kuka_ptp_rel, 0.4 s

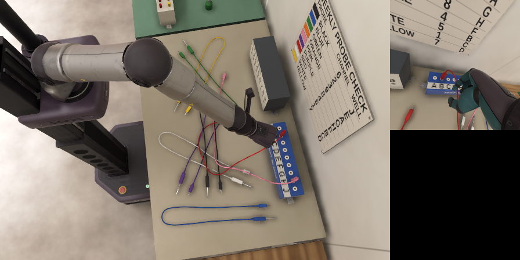R joints 27 64 8 82 -14 -4 17, 663 -191 155, 8 15 -99, 90 -43 1, 9, tips 15 30 124, 15 64 125, 6 44 74, -10 40 66, -21 39 59. Torso joints 935. Base. Camera 422 -491 1168, 0 33 -94, 99 -14 -5

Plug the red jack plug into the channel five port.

PTP_REL {A1 -14.46, A2 -0.47, A3 -10.19, A4 11.62, A5 27.39, A6 -16.52, A7 13.84}
GRIP(9.0)
